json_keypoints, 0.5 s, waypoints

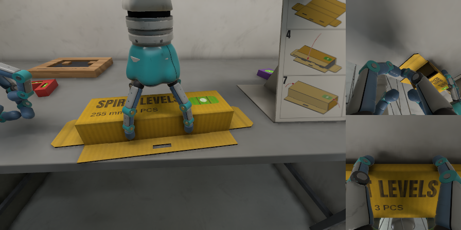R 375 -83 30, 6 -2 -100, -84 -54 -4, 126, tips 0 -70 123, 71 0 123, 0 70 122, -70 0 122. L 423 136 51, -11 -44 -89, 97 -23 0, 6, tips 0 0 123, 15 0 112, 0 -20 91, -19 0 91. Base. Head -21 36. Camera 159 -31 185, 75 -29 -59, -36 -93 0
{"right": {"points": [367.6, -80.5, 149.5, 436.2, -43.8, 32.5, 313.1, -122.3, 26.9], "thumb": [0.0, -70.3, 122.7], "index": [70.6, 0.0, 122.6], "middle": [0.0, 70.3, 122.3], "ring": [-70.0, 0.0, 122.2]}, "left": {"points": [435.8, 189.8, 158.0, 435.9, 133.5, 51.2, 410.2, 139.4, 51.3], "thumb": [0.0, 0.3, 123.1], "index": [14.8, 0.0, 112.0], "middle": [0.0, -19.5, 90.9], "ring": [-19.4, 0.0, 91.0]}, "base": [0.0, 0.0, 0.000], "head": [-0.368, 0.636]}

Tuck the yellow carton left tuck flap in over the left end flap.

{"right": {"points": [367.5, -80.4, 149.3, 426.5, -49.9, 31.9, 322.7, -116.1, 27.2], "thumb": [0.0, -32.1, 126.8], "index": [14.3, 0.0, 121.0], "middle": [0.0, 12.1, 118.6], "ring": [-12.1, 0.0, 118.6]}, "left": {"points": [435.7, 189.9, 158.0, 435.8, 133.5, 51.2, 410.2, 139.5, 51.3], "thumb": [0.0, 0.1, 123.0], "index": [23.6, 0.0, 121.3], "middle": [0.0, -19.6, 91.4], "ring": [-19.8, 0.0, 90.8]}}
